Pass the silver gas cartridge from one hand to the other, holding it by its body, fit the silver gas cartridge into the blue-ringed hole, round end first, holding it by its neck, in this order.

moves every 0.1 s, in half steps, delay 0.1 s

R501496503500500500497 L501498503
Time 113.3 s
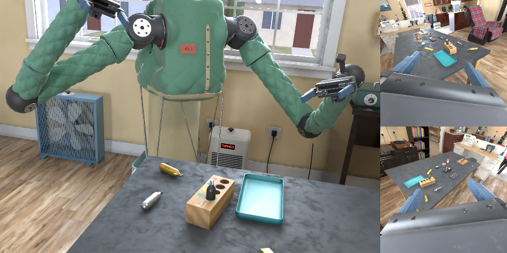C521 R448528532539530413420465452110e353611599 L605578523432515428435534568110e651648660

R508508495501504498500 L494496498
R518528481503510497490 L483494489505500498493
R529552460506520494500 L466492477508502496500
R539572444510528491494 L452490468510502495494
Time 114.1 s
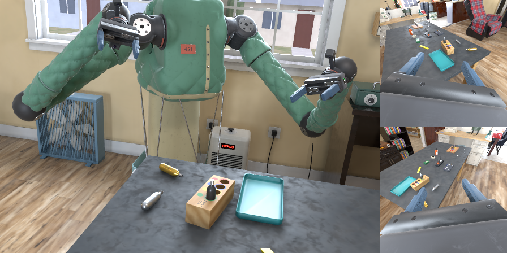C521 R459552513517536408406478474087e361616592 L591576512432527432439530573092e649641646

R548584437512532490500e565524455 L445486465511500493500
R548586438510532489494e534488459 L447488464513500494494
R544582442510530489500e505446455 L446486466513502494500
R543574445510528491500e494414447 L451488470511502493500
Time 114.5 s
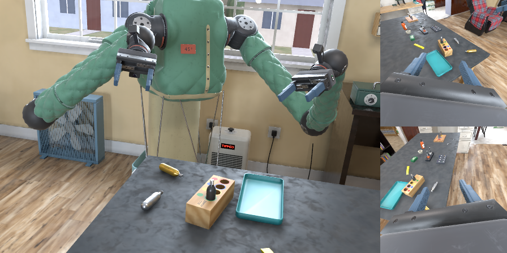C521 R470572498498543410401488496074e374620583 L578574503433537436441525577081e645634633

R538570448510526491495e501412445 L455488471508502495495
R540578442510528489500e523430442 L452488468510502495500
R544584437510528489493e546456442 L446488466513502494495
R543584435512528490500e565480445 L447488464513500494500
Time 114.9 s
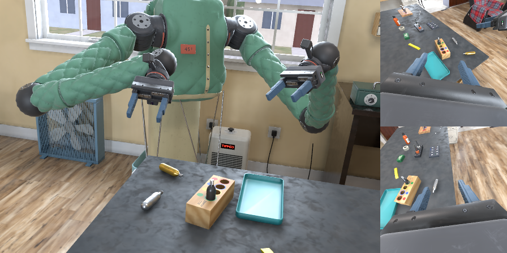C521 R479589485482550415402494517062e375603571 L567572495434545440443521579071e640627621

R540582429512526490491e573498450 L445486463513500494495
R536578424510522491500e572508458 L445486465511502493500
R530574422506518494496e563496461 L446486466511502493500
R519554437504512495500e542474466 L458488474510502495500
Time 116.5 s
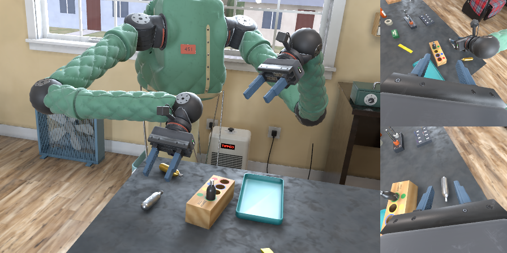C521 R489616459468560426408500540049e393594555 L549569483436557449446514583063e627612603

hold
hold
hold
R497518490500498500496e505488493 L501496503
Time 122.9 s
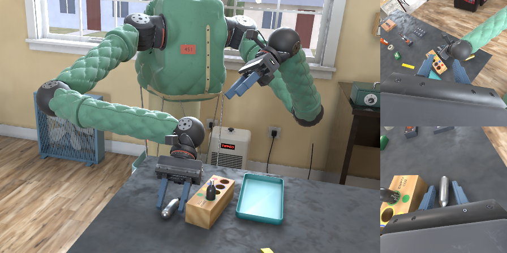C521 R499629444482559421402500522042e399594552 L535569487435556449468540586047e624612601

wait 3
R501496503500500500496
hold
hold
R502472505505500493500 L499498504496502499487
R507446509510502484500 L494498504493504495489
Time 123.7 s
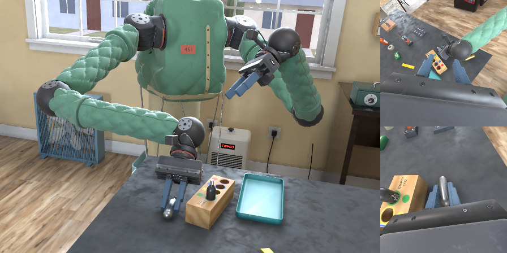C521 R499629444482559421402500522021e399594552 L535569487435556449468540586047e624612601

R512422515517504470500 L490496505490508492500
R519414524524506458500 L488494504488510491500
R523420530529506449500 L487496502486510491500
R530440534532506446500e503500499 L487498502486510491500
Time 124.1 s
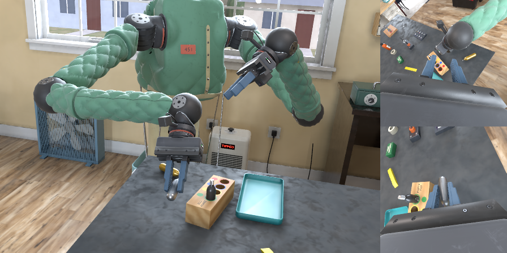C521 R501615447494571430405517526021e398591552 L533569487435556449475547584036e624611601

R532456535532506446500 L483502500486510491500
R533460537532506446500 L480504497488510491500
R534466540535506445500 L479506493489508494500
R534466540535508445500 L480508491491506495500
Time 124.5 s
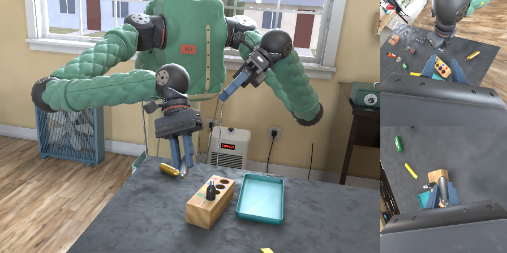C521 R507604454523582448420546538021e395592553 L529570486435555448485557581036e623611600

R535468538533508444500 L480510491493504495500
R535468538532506446500 L483510489
R535466538532506446500 L485512488498502499500
R534464536530506447500 L485512488498502499497
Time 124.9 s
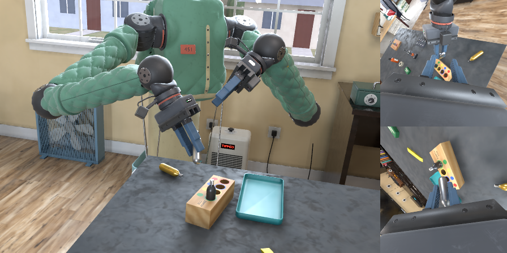C521 R514598462554577466446563556021e394599557 L524573483435555448489561578036e620611599

R526470528524506458500 L488508493498500499500
R517478523518504468500 L491504497498500499500
R510488514511502483500 L496500499
hold
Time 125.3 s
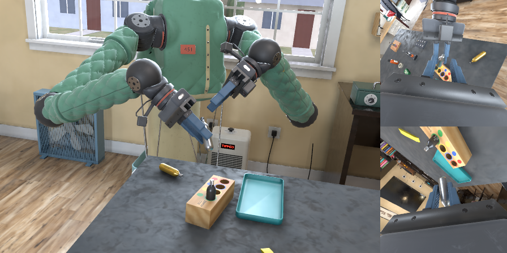C521 R520592468576561476469565570021e394608560 L521575481435555448490562578033e618612598

hold
R501496503
hold
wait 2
L491506495498500499497
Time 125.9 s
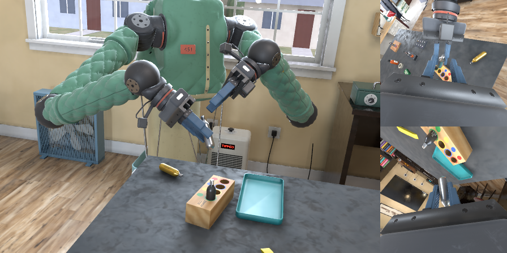C521 R520591468577560477471564571021e394608561 L521576481435555448490562578033e617612598

L479514486498502499494
L474518482
L476516483500500500495
R501496503 L481512489
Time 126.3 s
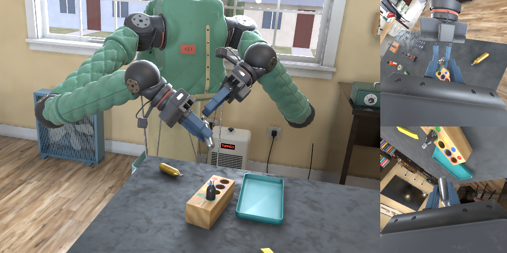C521 R520591468577560477471564571021e394608561 L517579478434555448491563577027e614612597

L488508493
L494502498
hold
hold
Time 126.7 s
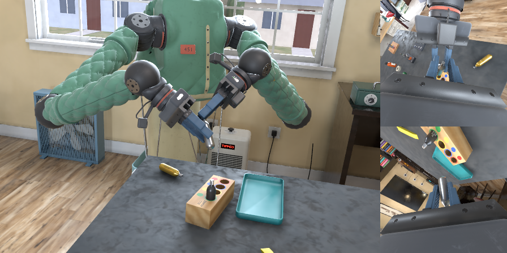C521 R520591468577560477471564571021e394608561 L514581475434555448491563577024e611612596

L501496503500500500476
hold
hold
hold
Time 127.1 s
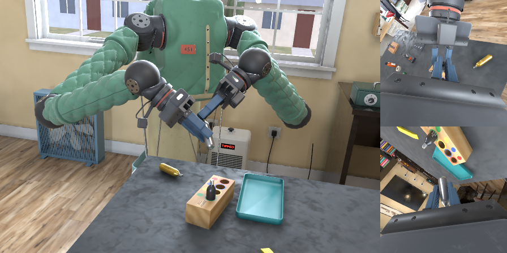C521 R520591468577560477471564571021e394608561 L514581475434555448491563578008e611612596

hold
hold
R501496503500500500531
Le497494497
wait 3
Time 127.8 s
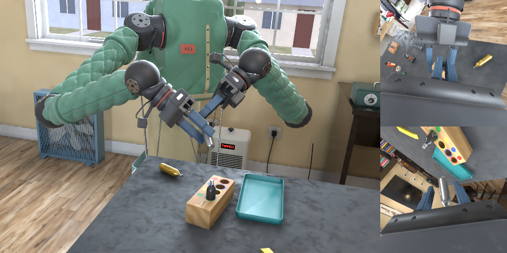C521 R520591468577560477471564571052e394608561 L514581475434555448491562578008e612612596

hold
R490496498
R471494492
R450494486490496505500 L506496496505498504500
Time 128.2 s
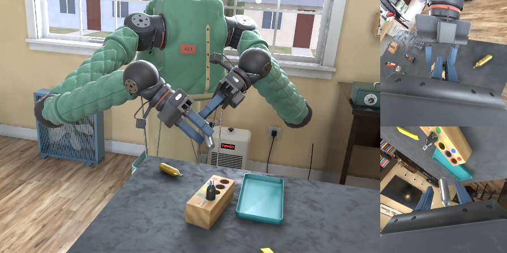C521 R518591467577560477471564571052e394608561 L514581475434555448491562578008e612612596

R432492482474488512500 L512496483515494512500
R430492483460482517500 L526498465529488519500
R442492490449478522500 L535500449541482528500
R457494495444476525500 L543502441548478532500
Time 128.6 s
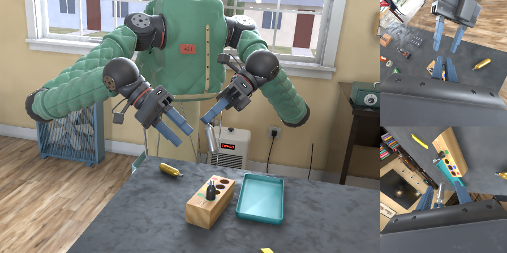C521 R504591464574561471458575552052e385605564 L518582469432556453480548586008e609610594

R465492498442474526500 L544506437551478535500
R468492501444476525500 L535522451542480530500
R468492501444476525500 L521544471530486522500
R471492502449478522500 L514552486519490513500
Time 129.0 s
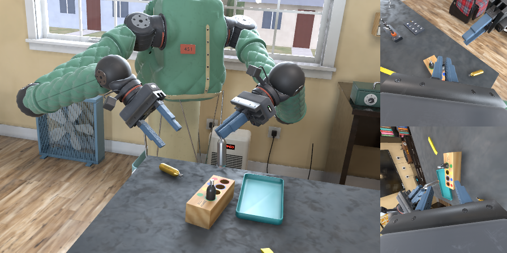C521 R496590463568560458437578509052e377602569 L526586457425554462460509591008e601606590

R480492503460482517500 L506544496511494506500e487508500
R489494502475490510500 L501526503
R495496502490496505500
hold
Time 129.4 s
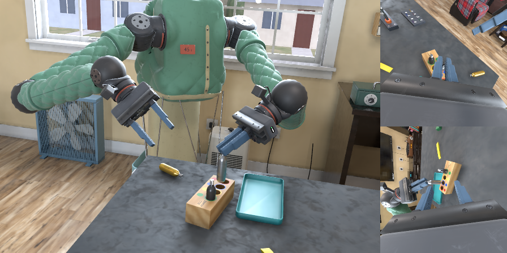C521 R492589463567556451429568482052e371600573 L526595456424553463456501590008e600609591

hold
L501496503
L503502503502500501500
L502512505
L502518505
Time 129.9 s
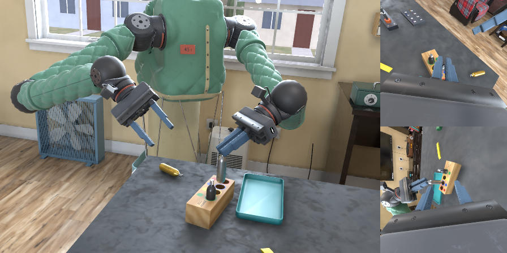C521 R492590463567556451429568482052e370600573 L526595456424554463457500590008e600609591

L503516503
L503516503
L501522504
L501528504
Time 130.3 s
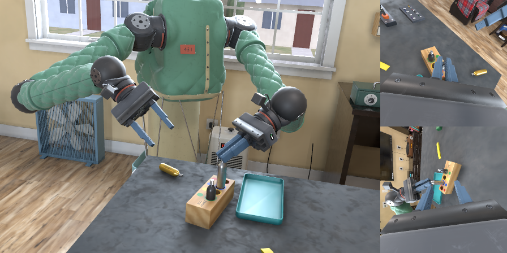C521 R492590463567556451429568482052e370600573 L527600456424554463457500590008e600611592

L501530503
L501526503
L501518503
L501508503
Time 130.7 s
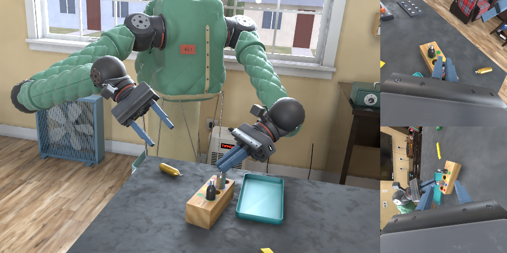C521 R492590463567556451429568482052e370600573 L527607456424554464457500590008e599615593

hold
hold
hold
L501500503500500500514
hold
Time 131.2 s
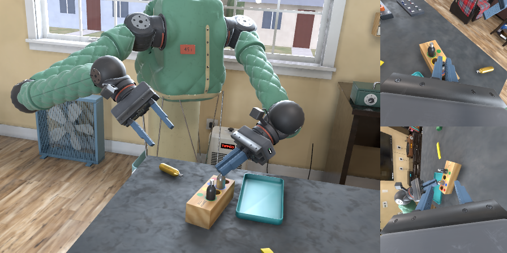C521 R492589463567556451429568482052e370600573 L527608456424553463457500590008e599615594

hold
hold
L504488506
L512478509
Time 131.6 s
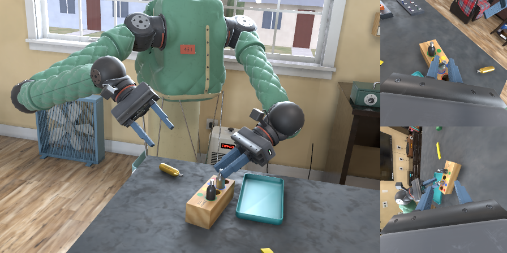C521 R492590463567556451429568482052e370600573 L527609456424553463457500590022e599616594

L526460516500500500509
L541442521
L556428529500500500528
L564420534e544472501
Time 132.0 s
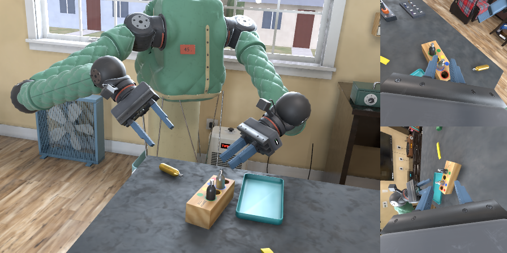C521 R492590463567556451429568482052e370600573 L532601458424554463456500590031e603614594

L562426533500500500510
L548440526
L530462517
L512482509
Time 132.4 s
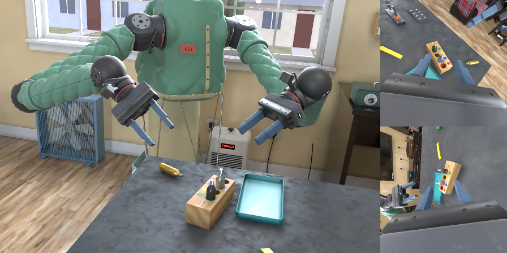C521 R492589463567556451429568482052e370600573 L544587464424554463456500590060e614611596

L503494503
hold
R501494503
hold
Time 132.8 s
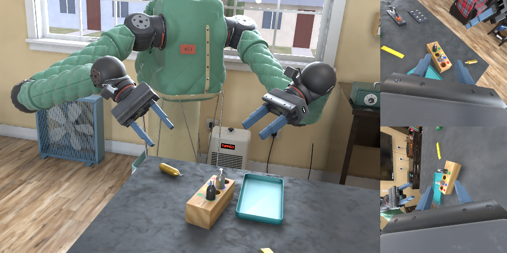C521 R492590463567556451429568482052e370600573 L546585465424554463456500590060e615610596

hold
L501496503
hold
hold
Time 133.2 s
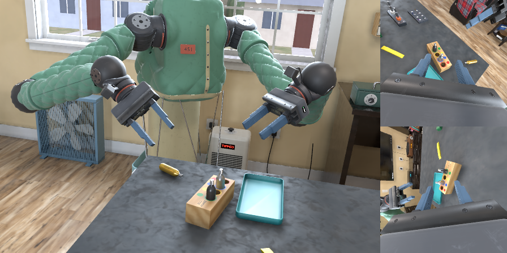C521 R492589463567556451429568482052e370600573 L546585465424554463456500590060e615610596

hold
hold
hold
hold
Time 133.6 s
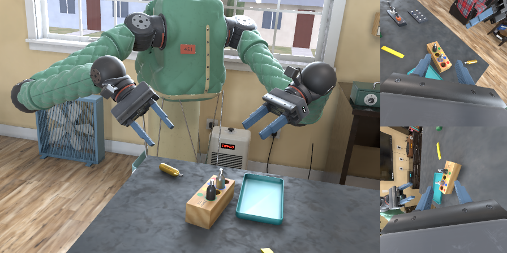C521 R492589463567556451429568482052e370600573 L546585465424554463456500590060e615610596

done
